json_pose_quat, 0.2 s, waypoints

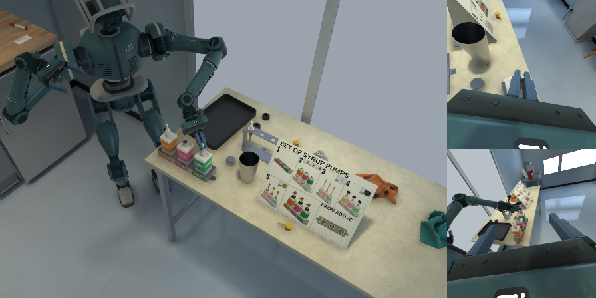R 320 -211 444, 64 73 -23, 75 -67 -3, 110. L 625 214 184, 78 6 -62, 8 -100 0, 7. Base. Camera 1701 -184 1420, -61 28 -74, 40 91 1
{"right": {"position": [0.320, -0.211, 0.444], "rotation": [0.266, -0.718, -0.311, -0.563], "gripper": 0.110}, "left": {"position": [0.625, 0.214, 0.184], "rotation": [0.019, -0.900, -0.034, -0.434], "gripper": 0.007}, "base": [0.000, 0.000, 0.000]}

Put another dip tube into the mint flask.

{"left": {"position": [0.624, 0.214, 0.186], "gripper": 0.026}}
